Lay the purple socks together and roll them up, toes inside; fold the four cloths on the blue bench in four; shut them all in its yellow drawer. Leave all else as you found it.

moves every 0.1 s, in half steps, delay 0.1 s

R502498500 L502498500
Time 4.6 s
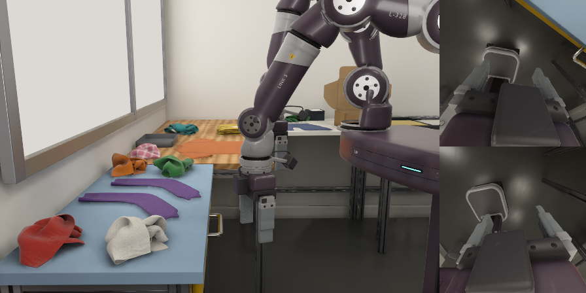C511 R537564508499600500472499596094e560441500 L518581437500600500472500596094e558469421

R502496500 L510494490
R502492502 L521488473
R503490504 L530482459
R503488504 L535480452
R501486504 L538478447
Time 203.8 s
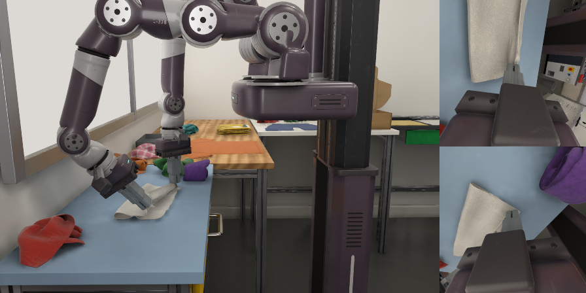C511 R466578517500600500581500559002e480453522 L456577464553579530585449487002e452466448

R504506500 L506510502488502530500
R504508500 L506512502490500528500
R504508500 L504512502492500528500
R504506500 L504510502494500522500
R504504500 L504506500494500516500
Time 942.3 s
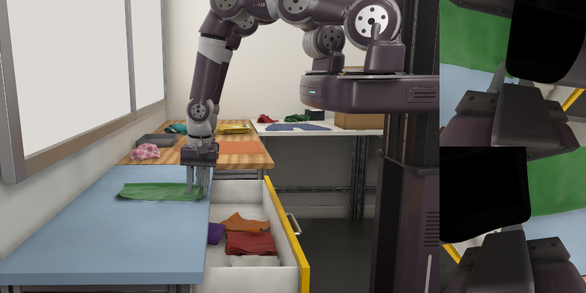C511 R485581518490598481401491505002e519461534 L484579497493599507600507494032e510457483

R502496508 L508498508500500504500
R502496506 L506498506502500504500
hold
hold
hold
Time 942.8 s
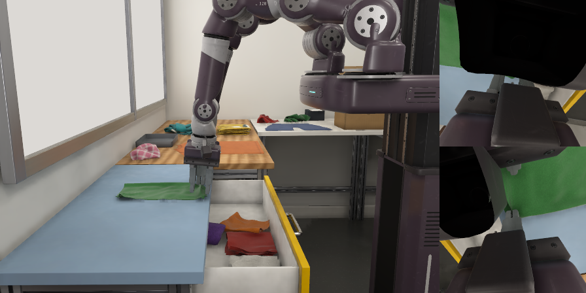C511 R485581520490598481401491505002e519461535 L486579499490599508599511493032e511456485

R502498500498500500500 L504500502500496500500
R502498500496500500500 L506500506500492498500
R502498500494500500500 L508500508500490496500
R502498500494500502500 L510502508500490496500
R502498500494500502500 L508506508500492498500
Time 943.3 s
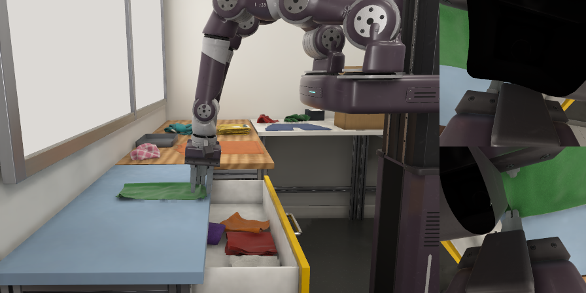C511 R485581520490597478401491506002e520462537 L487580501492599508600509499032e511457486

R500498498494500500500 L504510506500494500500
L502510502
R502498500498498500500 L500506500
hold
hold
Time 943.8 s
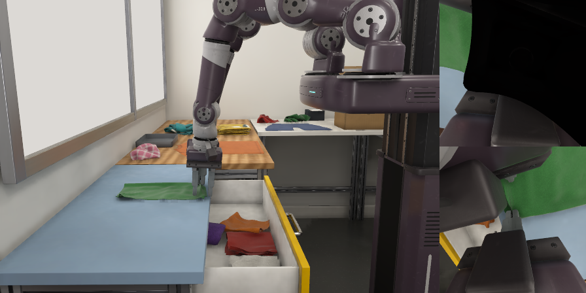C511 R484580520490596475401491505002e521462539 L487582502492599507600508503032e511459487

hold
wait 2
L502502498
L502504498
L502504500
hold
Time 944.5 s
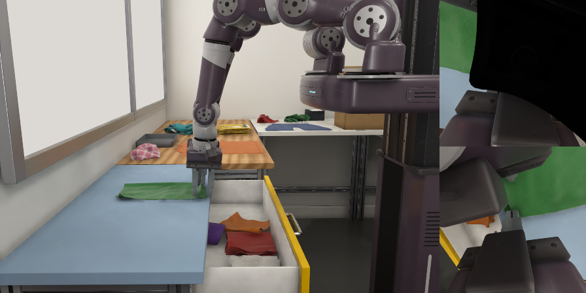C511 R485580520490596474401491505002e521462539 L487582502492599507600508503032e511459487

hold
hold
hold
L500504500500500500497
L498504500
L496502500
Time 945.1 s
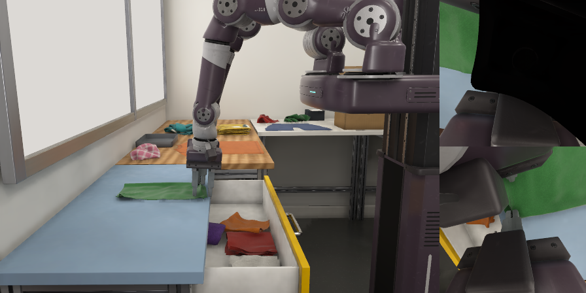C511 R485580520490596474401491505002e521462539 L487582502492599507600507503030e511459487

L492502500502500500497
L492502498
L492502498500500502497
L494502498500500502500
L494502498500500502497
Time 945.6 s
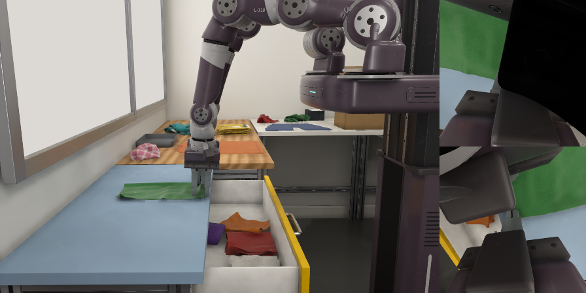C511 R485580520490596474401491505002e521463539 L486582502493599507600507503025e511460487

hold
L500502498500500500497
hold
L502504498500500500497
hold
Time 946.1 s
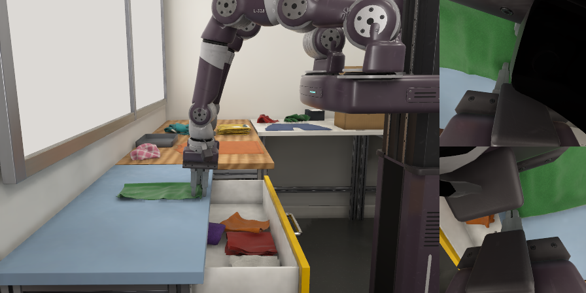C511 R485580520490596474401491505002e521462539 L484582502492599508600508503016e510460486

L504504498500500500497
hold
L504504498500500498495
hold
L504504498500500498497
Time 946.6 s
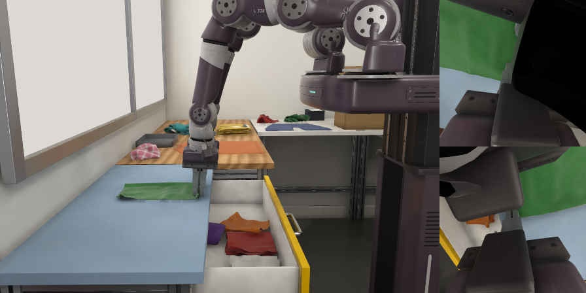C511 R485580520490596474401491505002e521462539 L484582502492599508600508502008e510460486

hold
L504502498
hold
L504504498500500500497
hold
hold
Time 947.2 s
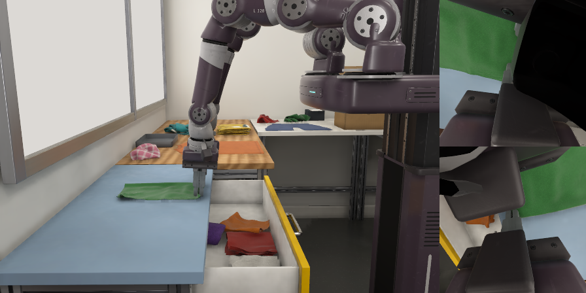C511 R485580520490596474401491505002e521462539 L484582502492599508600508502004e510460486

R502492500 L502494498504500498504
R502484500 L502484498506500500500
R502476498 L500474500508500502500
R502470498502498502500 L502468500510500502500
R502468500 L504466500512502502500
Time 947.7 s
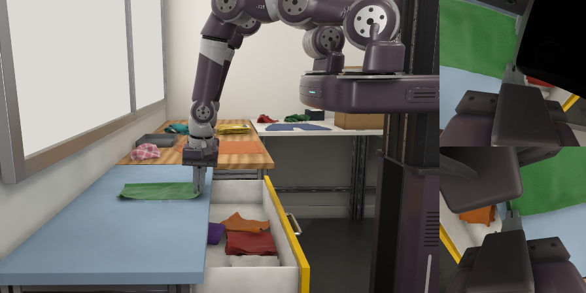C511 R485577520490596475401491505002e522458538 L484578502491599512600509503004e511455484

R500470500 L502466498512502502500
R500476500502500502500 L502472498510502502500
R502484498 L502482500508502500500
R502492498 L502490500504500500500
hold
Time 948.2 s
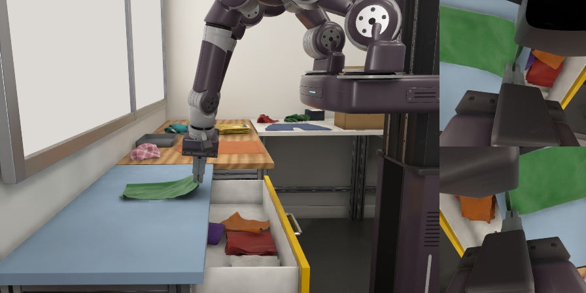C511 R485571520489596476401489504002e523453538 L484572502490597521600510502004e514451479

hold
hold
R502498500 L502498498
hold
L504498496
hold
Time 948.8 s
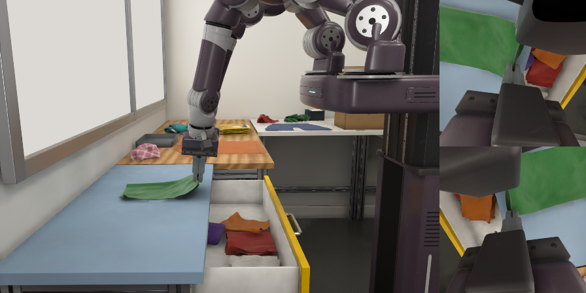C511 R484570520489596476401490504002e523453538 L484571502490597521600510502004e514451479

hold
hold
R502488500500498500500 L504490498
R502478500 L504478498500500502500
R504470500500498502500 L504468500
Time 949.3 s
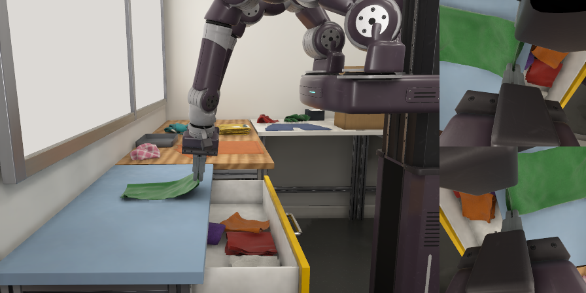C511 R484569520489596476401489504002e523453538 L484570501490597521599510502004e514450479

R504464500 L504462500500502502500
R504460500502498502500 L506460498502502502500
R504460500502498502500 L504460498502502502500
R504462500500498502500 L504460500500502502500
R504464500500498502500 L504462500500502502500
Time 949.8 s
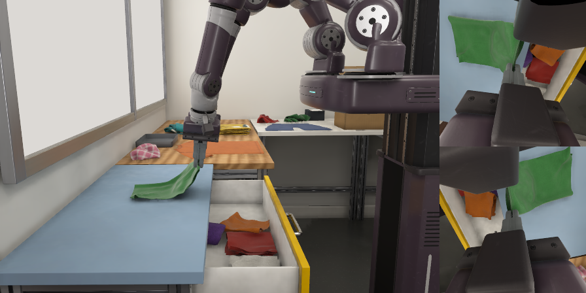C511 R485558520487596476401487502002e527443539 L485559502488597522599512501004e518439478

R502470502 L504470500
R502478500 L504478500500500502500
L504488498
hold
hold
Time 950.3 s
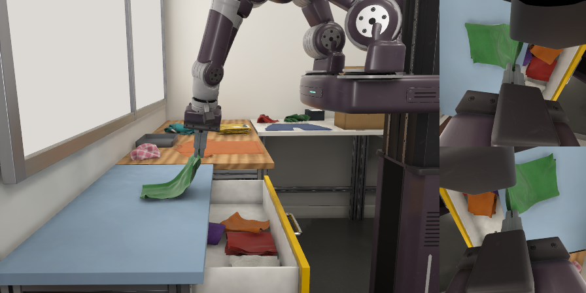C511 R485553520487596476401487501002e529439539 L485554502487597522599514500004e519435477

R502498500
L502498500
R500498500 L500498500
R490500500502498502500 L490500498502498502500
R474502498502496504500 L476502496502496502500
R460502497500494504500 L462502497502496504500
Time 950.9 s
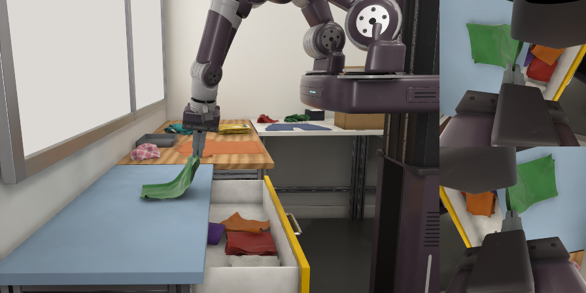C511 R482554520486596476401486500002e527440539 L483554502486596523599514502004e518436477

R452504499502492504500 L452504497502494504500
R450506499502492504500 L450506497502492504500
R450508497502494506500 L452510497502492506500
R452512497502494506500 L456516497
R456518497 L458520497500498504500
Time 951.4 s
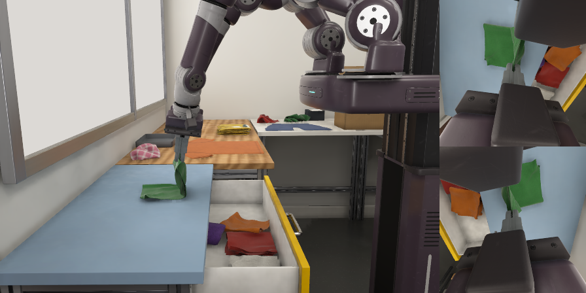C511 R468556519485596477402483493002e520446538 L469558501482596523598517507004e513442475

R458526497500498504500 L462526497500498504500
R460530497500498504500 L462530497500496504500
R462532497500498504500 L464532495
R464534497500498504500 L466532495500498504500
R466538495500498504500 L468534497502498504500
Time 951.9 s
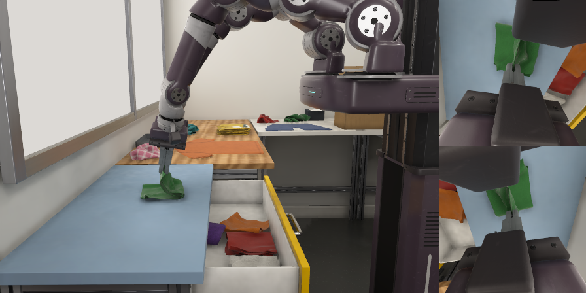C511 R458564519484596476402481491002e515455538 L460565500480595523598519509004e508451475

R466538497500498504500 L470536497502498504500
R468538497 L472536497
R470538497500500504500 L472534497500498502500
R478532498 L478528496
R486520498 L488520496
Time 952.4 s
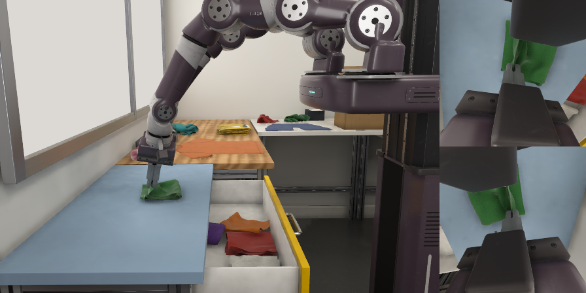C511 R449576518483596476403480489002e509472537 L451576499478595523597520511004e504466473

R494508500 L496508498
hold
hold
R500500500 L500500498
R498504500502500500500 L498504498
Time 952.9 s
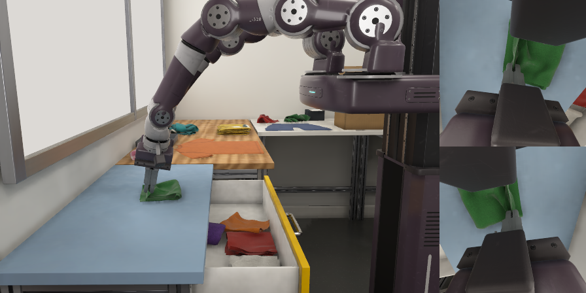C511 R447577517482595476403479489002e509474537 L450578499477595523597521511004e504468473

R496506500 L496506498
R494506500 L496506498498500502500
R496506500 L496504498
R498504502 L498502500
hold
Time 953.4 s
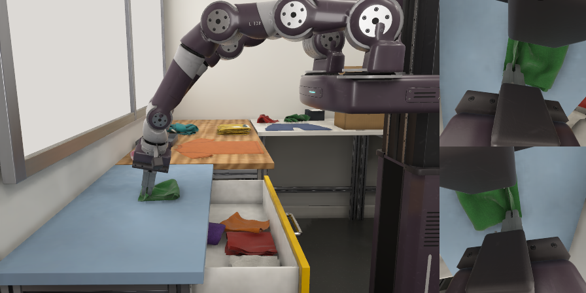C511 R446579517482596476403479489002e508477537 L448579499477595522597521510004e504471473

hold
hold
R502498500500500500518 L502500498500500500518
hold
hold
hold
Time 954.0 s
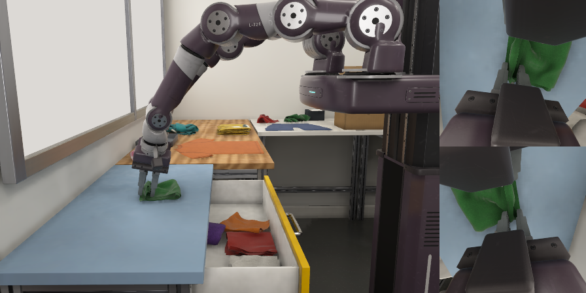C511 R446579518482596476403479489020e508477537 L448580499477595522597521510022e504471473

hold
hold
R500498500 L500498500
R494496498 L494496498
R488496498500500502500 L486494498
R484494498 L482494496
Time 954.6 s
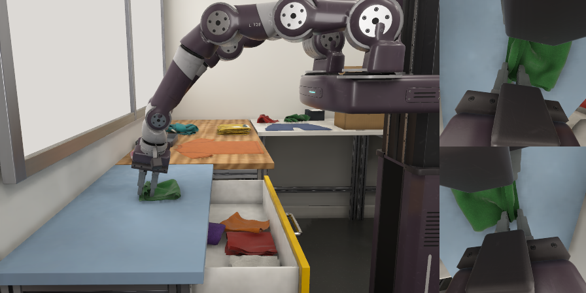C511 R445579517482596476403479489020e508478537 L447579499477595522597521510022e504472473

R482488498 L484490496500500502500
R486484498500500502500 L486482498
R490478498500500504500 L494478498502500502500
R498476500 L498474498
R502474500500500502500 L500472500500500502500
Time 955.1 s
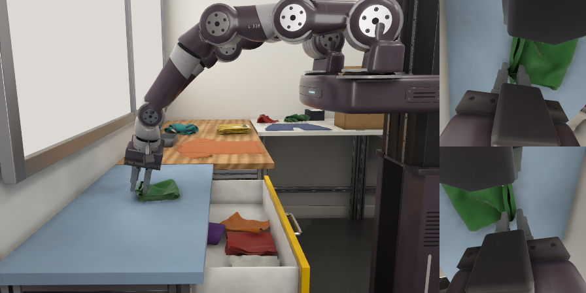C511 R441575517480595476403477489020e507477537 L443576498476594523597522511022e503470472

R502474500 L502474500
R500478500 L502478500500500502500
R500482500 L502484500
R502488500 L502488500
R504494498500500502500
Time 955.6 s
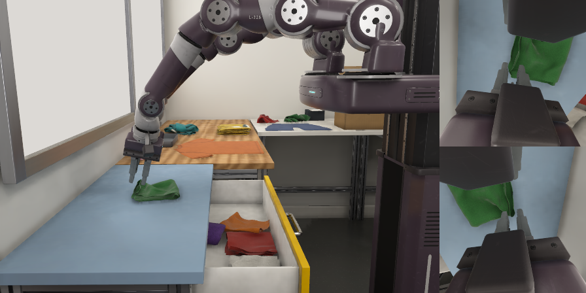C511 R440570517480595476403477489020e507473537 L443570498474594523597524511022e504466472

hold
R502498500
hold
hold
hold
L502498502
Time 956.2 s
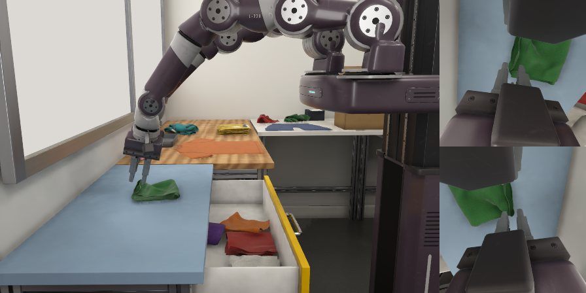C511 R440570517479595476404476489020e508472537 L443570498475594523597523511022e504465472

hold
L502498500
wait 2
R502504500502500502480 L502504498500500502494
R502512498504498504500 L502512498500498504500
R502518498504496506500 L500520498500498504500
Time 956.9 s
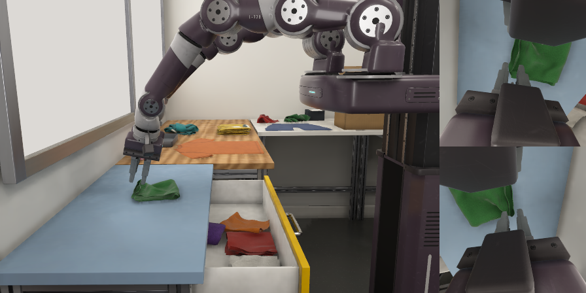C511 R440571517478595478404475488000e508473537 L443571499473594523596525511016e504466472

R502522498506496508500 L500522498500498504494
R498524500 L498524498500498504500
R496524498 L496524498500498504497
R492522498500500502500 L494522498
R492520498 L492520498500500502497
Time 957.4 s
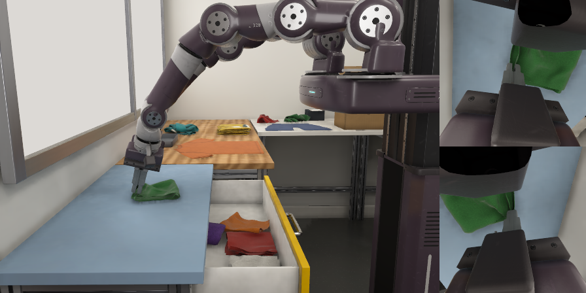C511 R439578517475595480405472486000e508480536 L441578498471593522595527513004e503473472

R494514498 L494516498
R498510498 L498510498
L500504498
R502502500
hold
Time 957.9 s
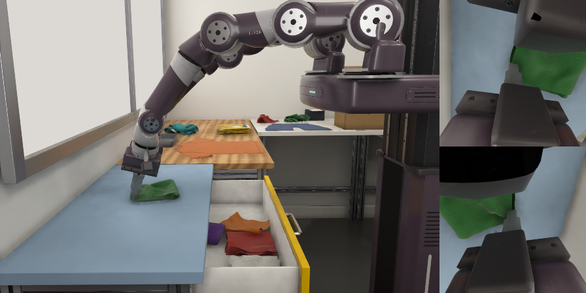C511 R438581516475595480405472486000e507484535 L440580498470593522595528512000e503477472

hold
hold
hold
R502478500500502502540 L502490498500502500500
R504460500500506502540 L504476496502504498500
R508454498498514500540 L506462492502506498500
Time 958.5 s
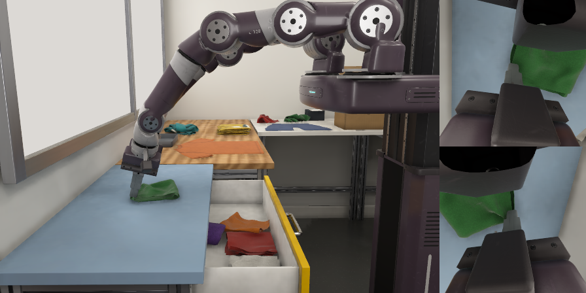C511 R437577516473594480405471488000e508479535 L440578498471593523596527511000e503475471

R512458496494522498540 L512454486504506498500
R514468496492528498540 L520456476506506496500
R514480496492532498540 L523464470508506496500
R514488496494532500540 L525470466508506496500
R514490496494532500524 L527474463508506496500
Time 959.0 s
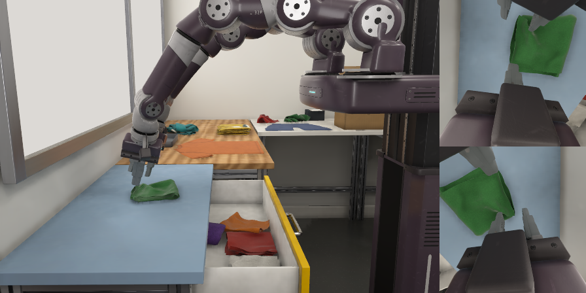C511 R440570516469593481405471512053e509470534 L443569492475592529597524508000e503464467

R514488496492532498500 L529476463510504496500
R516490496492532498500 L527476463510504496500
R516490496492532498500 L527474463508506496500
R514490496492530498500 L529476463508506496500
R514490498492530498500 L529476463508504496500
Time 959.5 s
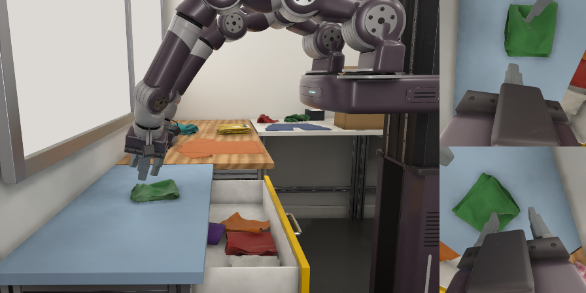C511 R444567514465592484414475545064e511463532 L451562481480590538598520504000e504454456

R514490496492532500500 L529478463508504496500
R516492496492532500500 L529478463508506496500
R516494496492532498500 L531480463508506496500
R516498494492532498500 L531482465508504496500
R516502494490530498500 L531484465510504496500
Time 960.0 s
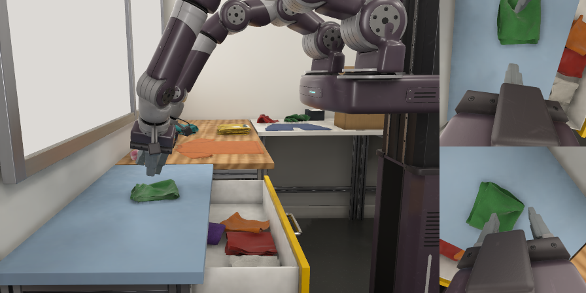C511 R447566513462592488430480568064e512459530 L458557472484588545598517502000e506449448

R516504494490530500500 L533486463510504496500
R516504492490530500500 L535488463510502496500
R516506492488532498500e510508492 L535488465510502496500e502498480
R516506494490532498500e526520496 L535488465510504496500e500500482
R516504494490532500500e534524495 L535488463510504498500e500500480
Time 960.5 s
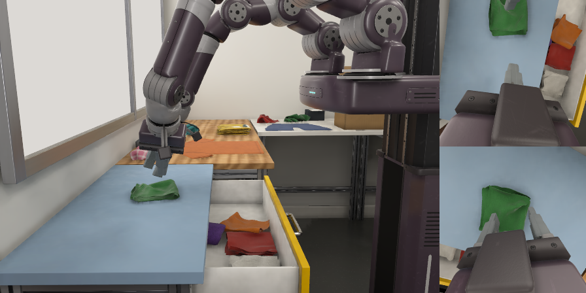C511 R451568511460591490455490588064e514459527 L467554461489584554599513500000e509446436

R518504494490532500500 L533488463510502498500
R518506494490532500500 L533488463510502498500
R516508494490530500500 L533488465510504496500
R512504494492524500500 L528490473508504496500
R510502496494516500500 L518494482
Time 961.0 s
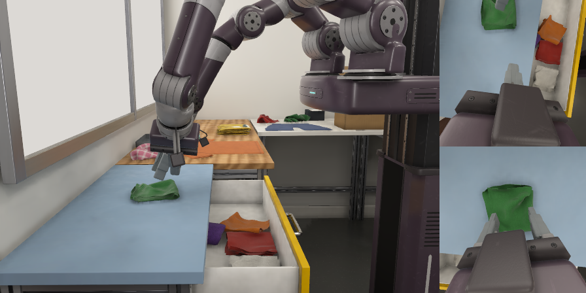C511 R454570509457590493479497598064e521464526 L475551451492579561599511499000e511445427

R506500500496508500500 L510496492
hold
hold
hold
hold
L502498502502500500500
